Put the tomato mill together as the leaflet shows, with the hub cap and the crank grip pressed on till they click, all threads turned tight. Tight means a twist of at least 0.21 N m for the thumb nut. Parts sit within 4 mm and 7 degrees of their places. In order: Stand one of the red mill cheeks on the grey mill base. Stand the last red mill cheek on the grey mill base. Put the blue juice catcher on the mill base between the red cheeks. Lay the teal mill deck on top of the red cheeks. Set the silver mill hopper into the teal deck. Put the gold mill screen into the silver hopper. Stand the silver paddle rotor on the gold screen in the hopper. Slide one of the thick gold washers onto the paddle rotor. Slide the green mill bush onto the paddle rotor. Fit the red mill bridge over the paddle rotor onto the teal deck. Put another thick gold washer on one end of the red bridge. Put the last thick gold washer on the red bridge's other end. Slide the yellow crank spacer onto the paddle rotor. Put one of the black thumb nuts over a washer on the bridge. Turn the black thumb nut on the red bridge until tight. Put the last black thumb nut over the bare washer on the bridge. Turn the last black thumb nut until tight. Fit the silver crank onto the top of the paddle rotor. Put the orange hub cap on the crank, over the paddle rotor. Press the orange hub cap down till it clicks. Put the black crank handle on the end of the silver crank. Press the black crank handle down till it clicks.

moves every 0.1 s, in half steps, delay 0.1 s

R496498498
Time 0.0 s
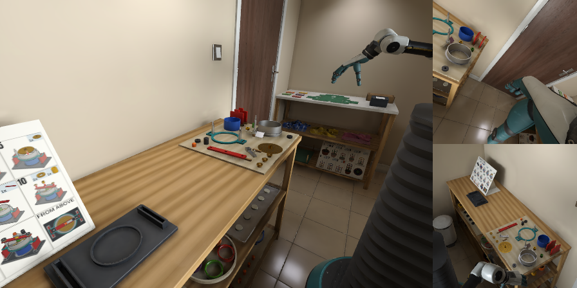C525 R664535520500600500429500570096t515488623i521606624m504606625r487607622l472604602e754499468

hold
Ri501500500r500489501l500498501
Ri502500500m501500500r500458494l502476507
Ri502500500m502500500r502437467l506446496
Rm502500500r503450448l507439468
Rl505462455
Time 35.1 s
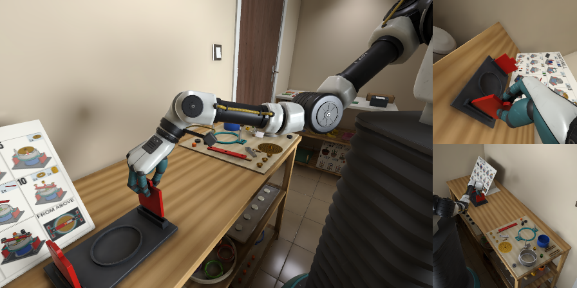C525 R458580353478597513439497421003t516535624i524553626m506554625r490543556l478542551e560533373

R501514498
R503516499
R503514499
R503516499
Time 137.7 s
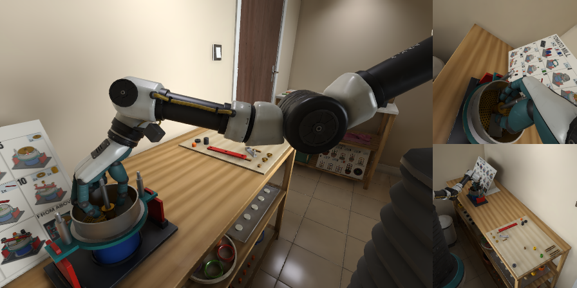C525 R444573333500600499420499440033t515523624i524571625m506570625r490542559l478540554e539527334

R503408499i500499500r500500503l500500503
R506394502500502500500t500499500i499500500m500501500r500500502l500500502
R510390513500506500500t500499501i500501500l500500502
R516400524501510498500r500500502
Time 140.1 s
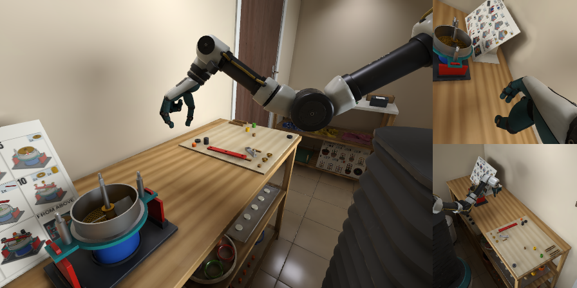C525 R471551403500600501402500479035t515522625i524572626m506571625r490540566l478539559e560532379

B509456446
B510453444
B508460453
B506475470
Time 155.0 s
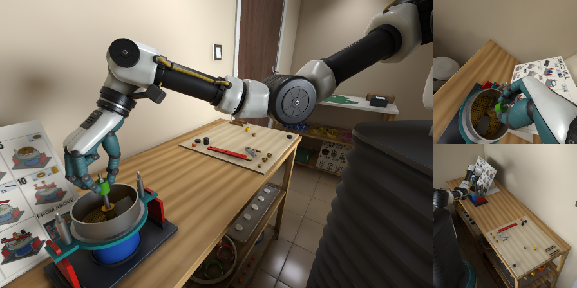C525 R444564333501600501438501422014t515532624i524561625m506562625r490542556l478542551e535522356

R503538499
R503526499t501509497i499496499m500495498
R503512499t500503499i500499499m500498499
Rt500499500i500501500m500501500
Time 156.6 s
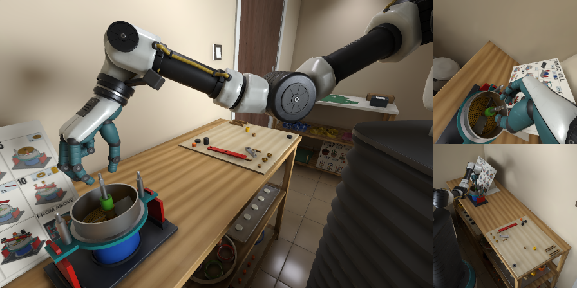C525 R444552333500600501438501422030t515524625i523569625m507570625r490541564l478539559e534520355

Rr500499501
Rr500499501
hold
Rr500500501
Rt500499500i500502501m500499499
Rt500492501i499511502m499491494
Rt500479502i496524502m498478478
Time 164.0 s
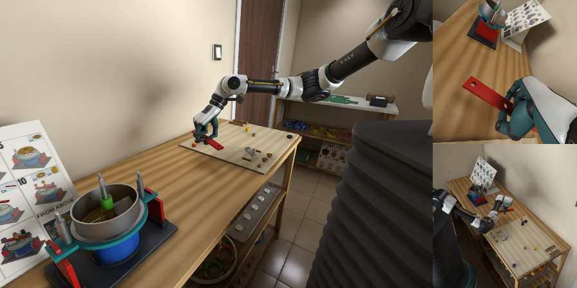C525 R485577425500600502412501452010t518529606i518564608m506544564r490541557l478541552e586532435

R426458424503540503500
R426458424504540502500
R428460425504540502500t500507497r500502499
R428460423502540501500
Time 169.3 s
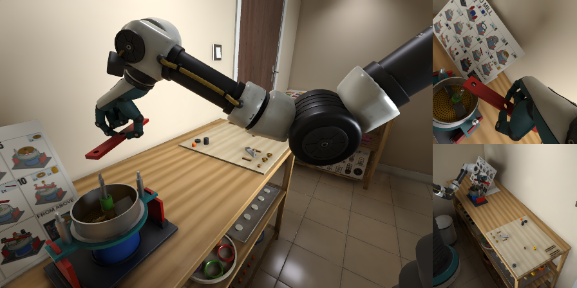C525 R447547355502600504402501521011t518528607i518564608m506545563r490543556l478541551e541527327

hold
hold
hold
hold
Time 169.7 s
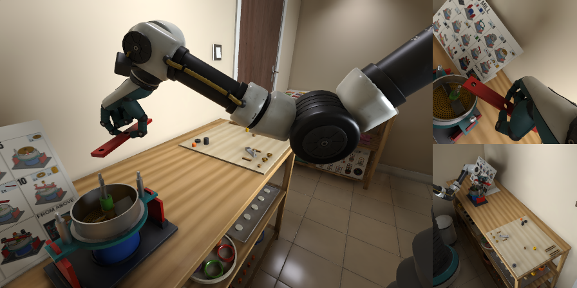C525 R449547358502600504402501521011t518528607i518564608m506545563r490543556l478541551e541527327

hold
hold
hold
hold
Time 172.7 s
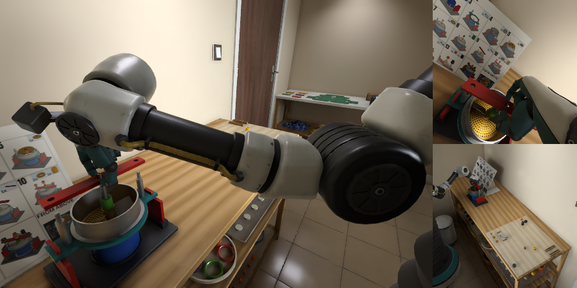C525 R443562333498600499420499560011t517529607i518564608m506545563r490543556l478541551e540531301

hold
hold
hold
R502506496497498501500
R502514496497496501500
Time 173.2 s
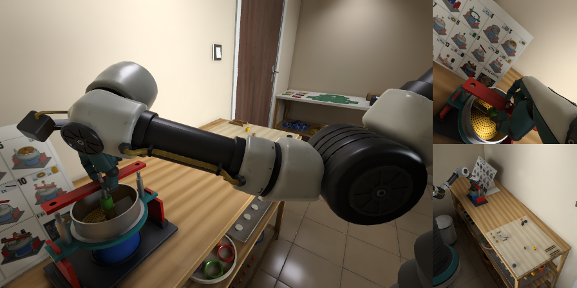C525 R443563333498600498420499560011t517529607i518564608m506545563r490543556l478541551e541532301

R503518499
R503516499
R501518498
R501518498
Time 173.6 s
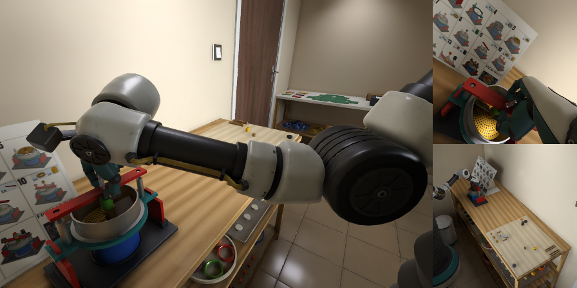C525 R443568333498600498419499559011t517529607i518564608m506545563r490543556l478541551e542532302

R501510498
hold
hold
R503498497t501505498i501492497
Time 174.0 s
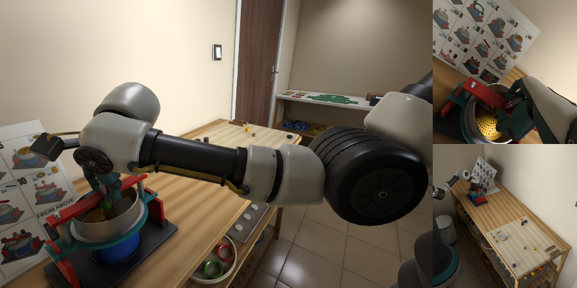C525 R443570333497600498419499559011t517528607i518564608m506545563r490543556l478541551e542533302

Rt500502499i500497499
Rt500499500i500501500
R501496498t499496500i500503499
Rt499495500i500504499
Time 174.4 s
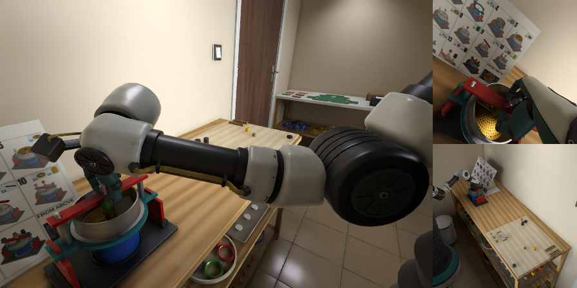C525 R443570333497600498419499559015t517526607i518566608m506545563r490543556l478541551e542533302

R501494498t499492501i499508499m500499505r500498504l500499501
R501476498t500496499i499506500m500499506l501498505
R501452498i499503500m500500506r500498507l500499504
R502428496t500501499m500500506r500500504l500499503
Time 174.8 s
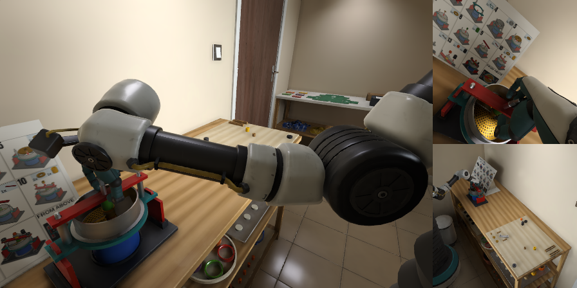C525 R443564333497600498419499559023t517521606i517573607m506544569r490541562l478540555e541532302

R503418497m500500505r500500504l500500502
R503428497m500500504r500500502
R501446498m500500502r500500502l501500502
R501470498r500500502
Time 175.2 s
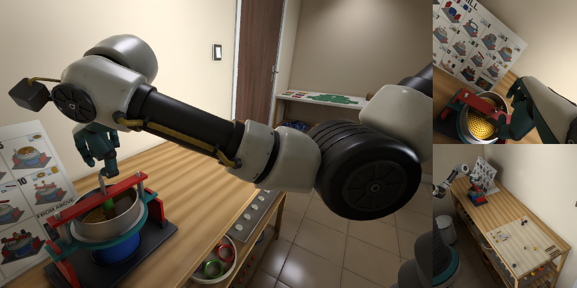C525 R443551333497600498419499559022t516521606i517573607m506544574r490541565l479539557e538530302

Rl500500502
Rr500499501
Rl500500501
hold
Rt501498504i500503506m500500504
R502496496t501490513i501514515m499504522
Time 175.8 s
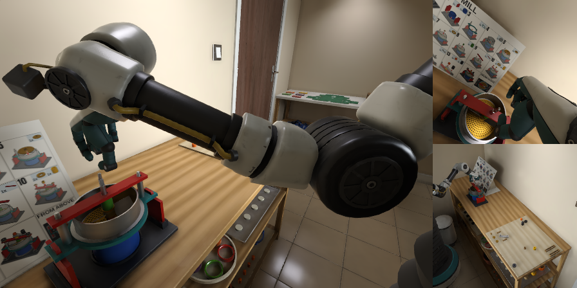C525 R443551333497600498419499559023t517521607i516574609m506544575r490540566l478539559e538529302

Rt501478517i503525516m499527543
Rt500471512i506524510m500552544
Rt500477504i506517502m501555527
Rt498488499m501537507
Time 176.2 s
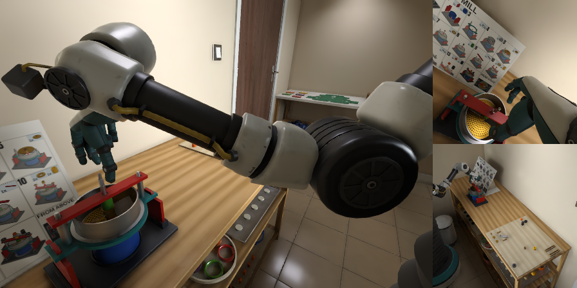C525 R443551333498600498419499559090t517492624i522603625m506590626r490540566l478539559e538529302

Ri502503499m501516500
hold
R504496502500502500500t499505501i501495501m500494500
R517496521500510500500t499511502i500488501m500489500
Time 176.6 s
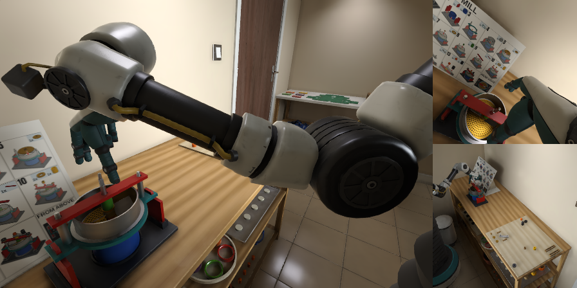C525 R444551333498600498419499559096t516489623i524603625m506604626r490540566l478539559e538529302

R531496544500520500500t499515501m500489500
R544496565500530500500t500512500i500493499m500489500
R552496577501536498500t500509500i500493499m500489500
R557496581501538498500t500511500i500490500m500489500
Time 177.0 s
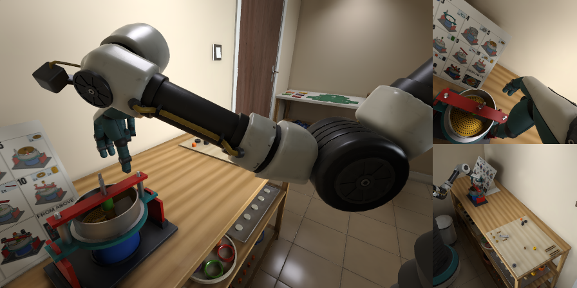C525 R451551346497600498432500574069t515505625i523590626m506589626r490540566l478539559e541532309

R558498582501538498500t500511500i500489500m500488500
R559500580501538498500t500510500i500489500m500488500
R563504582501538498500t500509500i500489500m500494500
R567506581503536499500t500502500i500495500m500494500
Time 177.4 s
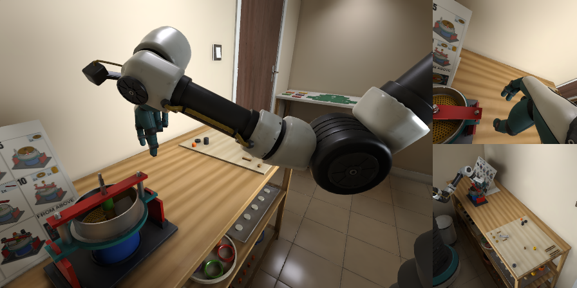C525 R465552365498600499458500591041t515519625i523574626m506575626r490540566l478539559e547534320

R572508581503536499500t500503500i500496500
R574512580500534500500t500501499i500497499m500497499
R577514579500534500500t500507499i500495499m500496499r500500498l501500499
R578518573501532498500t500502500i501500500m500500499r500501500l500500501
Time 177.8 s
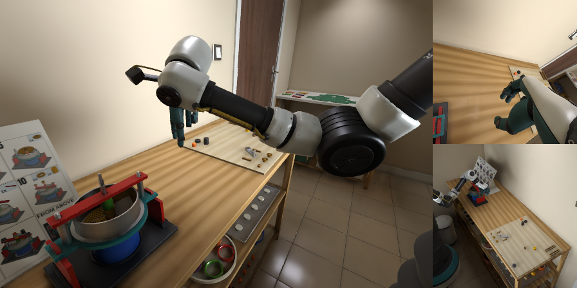C525 R479555380498600499478500598034t515521624i523570625m506571625r490540566l479539559e558535334

R578522571501530498500i500501500m500501500
R580524567501528498500r500500501
R583526566501528498500i500501500
R583528564500526500500
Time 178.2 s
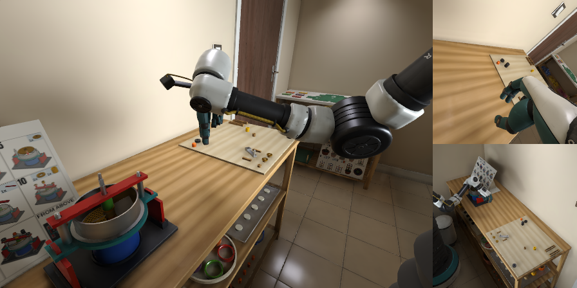C525 R498562397499600500502500600035t515522625i524572625m506572625r490540566l478539560e572532347

R584530562500524500500
R584530562501524498500
R583530560501524498500
R583532560500522500500
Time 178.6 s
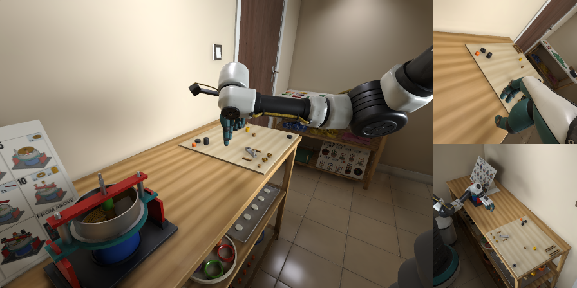C525 R513568408499600500517500599035t515522625i524572625m506572625r490540566l478539560e587525359

R583532560500522500500
R585532561501522498500
R583532560501524498500
R583532560500524500500
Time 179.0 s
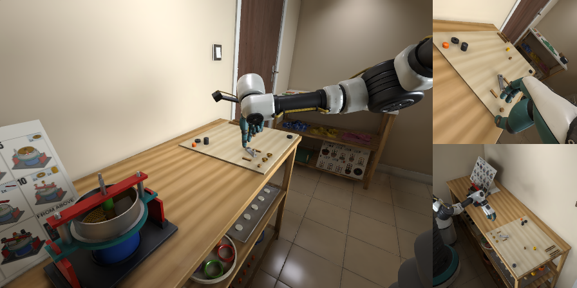C525 R531576421500600500533500594035t515522625i524572625m506572625r490540566l478539560e598514368

R582532557500522500500
R577534555500520500500
R568536549500518500500
R549540534501514498500
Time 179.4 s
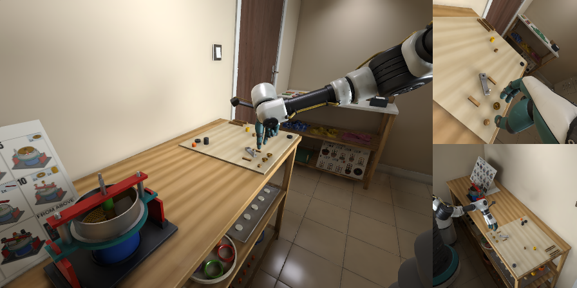C525 R547583433499600500547501588035t515522625i524572625m506572625r490540566l478539560e603508372

R530540517501508498500
R509526504
R501506498
hold
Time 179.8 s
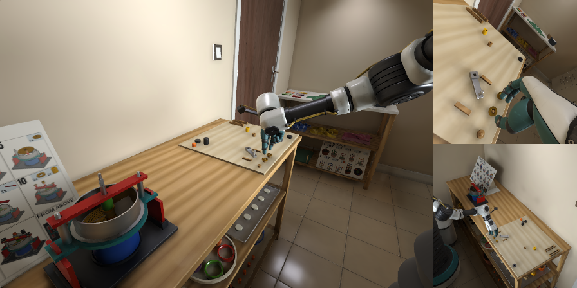C525 R551589436500600500550500587035t515522625i524572625m506572625r490540566l478539560e602513369

hold
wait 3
R498496499
hold
hold
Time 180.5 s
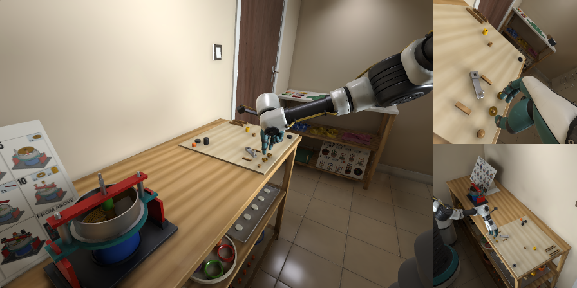C525 R551590436500600500550500587035t515522625i524572625m506572625r490540566l478539560e601513369

R499496497
hold
R499506497500502500500
R499526497
R500536496
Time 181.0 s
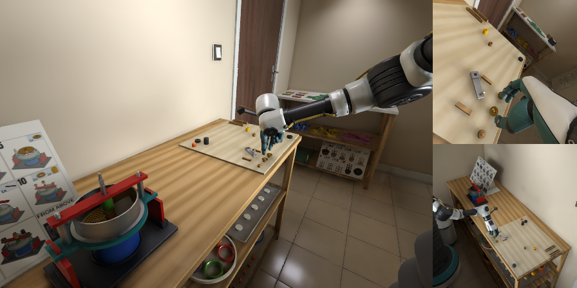C525 R550592436500600500551500586035t515522625i524572625m506572625r490540566l478539560e600516367

R500534496
R499526497
R499522497
R501514498t500506500i500496500m500496500
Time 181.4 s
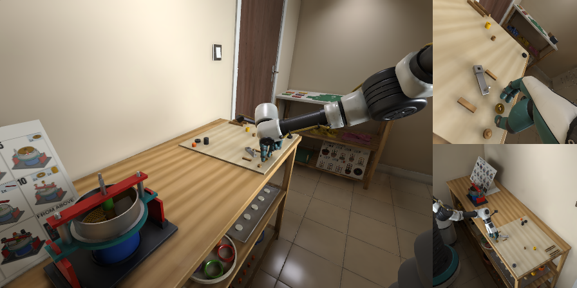C525 R550599435500600500550500586035t515522625i524572625m506572625r490540566l478539560e595522363

R501506498
R501500498t500506500i500496500m500496500
Rt500505500i500496500m500496500
Rt500505500i500496500m500496500
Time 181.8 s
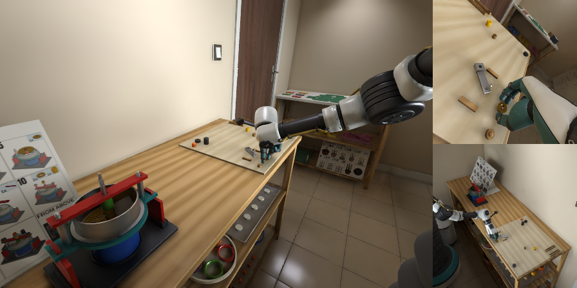C525 R550600435500600500550500586023t515529625i524567625m506567625r490540566l478539560e595522362

Rt500505500i500495500m500496500
Rt500499499i500495500m500496500
Ri500495500m500495500
Rt500506498i499499499m500499499l501500499
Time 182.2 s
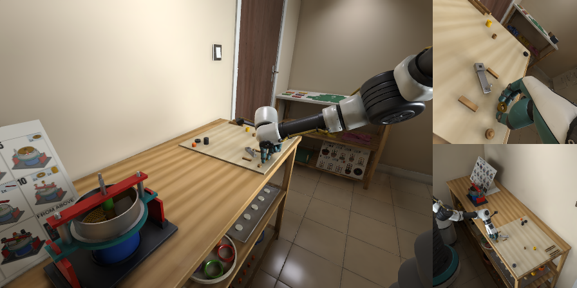C525 R550600435500600500550500586019t515528624i524562626m506562625r490540566l478539560e595522362

R499496497t501513498i499499499m500499499r500500498l501500498
R499488497t501517496i499498498m500498498r500500497l501500497
R499472497t501514497i499495499r500500497
R501458498t501512497m500495498r500500497l501500497
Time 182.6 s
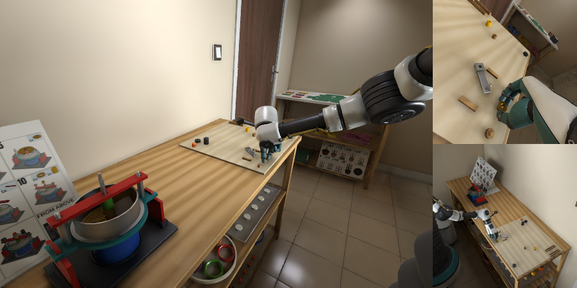C525 R550598435500600500551500586016t515533624i524565625m506564625r490540564l479539557e596521363

R499452497t501506499i499494499m500496499r500500497
R501460498t501506498r500500497l500500498
R499478497t501507498r500500497l500500498
Rt501508498l500500498
